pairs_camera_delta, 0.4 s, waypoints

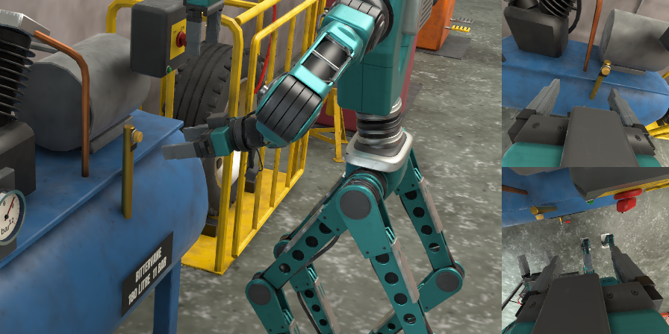R -103 -267 1804, -9 90 42, 34 -37 87, 94. L -143 -48 1677, -91 11 39, 33 -37 87, 94. Camera 1487, 9 -90 -42

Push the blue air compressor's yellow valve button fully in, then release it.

done
